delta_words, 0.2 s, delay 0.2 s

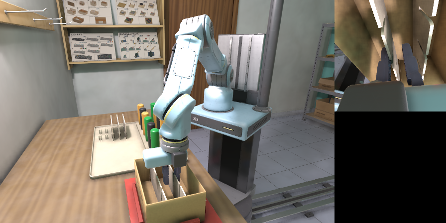R 14 344 456, 0 100 0, -96 0 -28, 18. Camera 427, -1 33 94, 100 2 0

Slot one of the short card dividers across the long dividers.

R right 2 up 44 away 1 tipaway 0
